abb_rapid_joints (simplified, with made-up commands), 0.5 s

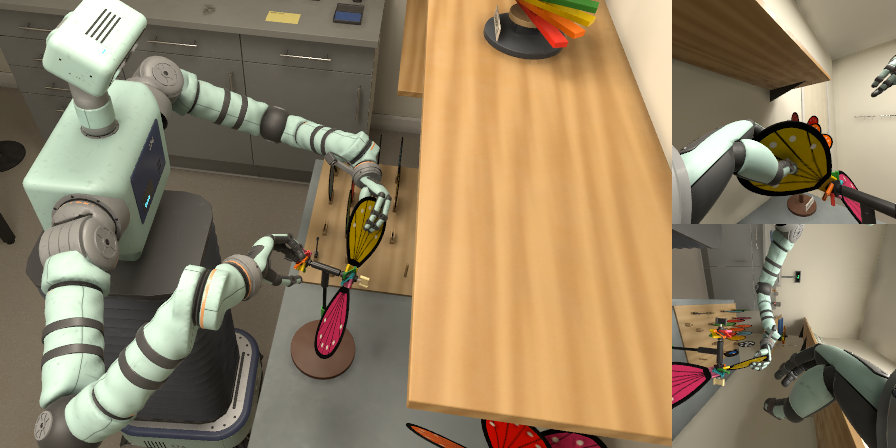R joints 25 78 18 117 139 -76 -44, 416 -284 1281, 70 22 -67, -8 97 23, 26, tips 13 20 104, 20 59 106, 5 58 105. L joints 57 24 -33 80 118 -45 6, 537 -77 1153, -22 -85 -47, -71 47 -52, 0, tips 14 -36 103, 20 -45 105, 5 -45 105. Torso joints 318. Base. Camera 480 -810 1994, -1 66 -75, 100 5 3
T_ROB_R: MoveAbsJ [24.8,78.3,18.3,116.9,139.2,-76.5,-43.7], v10, fine, tool0;
T_ROB_R: g_MoveTo 25.5;
T_ROB_R: Set_thumb [12.7,20.3,104.3];
T_ROB_R: Set_index [19.9,58.5,105.5];
T_ROB_R: Set_middle [5.4,58.3,104.8];
T_ROB_L: MoveAbsJ [56.8,23.9,-33.2,79.8,117.8,-45.0,6.1], v10, fine, tool0;
T_ROB_L: g_MoveTo 0.0;
T_ROB_L: Set_thumb [13.6,-35.9,103.2];
T_ROB_L: Set_index [20.0,-44.5,105.4];
T_ROB_L: Set_middle [5.5,-44.6,104.7];
Set_torso [317.5];
Set_base [0.0,0.0,0.0];

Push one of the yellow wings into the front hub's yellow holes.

T_ROB_R: MoveAbsJ [24.8,78.3,18.2,116.9,139.2,-76.4,-43.7], v10, fine, tool0;
T_ROB_R: g_MoveTo 25.6;
T_ROB_R: Set_thumb [12.8,20.1,104.3];
T_ROB_R: Set_index [19.9,58.2,105.1];
T_ROB_R: Set_middle [5.3,58.5,104.9];
T_ROB_L: MoveAbsJ [55.9,23.5,-32.6,79.7,118.4,-44.8,5.4], v10, fine, tool0;
T_ROB_L: Set_thumb [14.6,-52.0,96.2];
T_ROB_L: Set_index [18.0,-36.5,102.4];
T_ROB_L: Set_middle [4.5,-36.6,100.7];
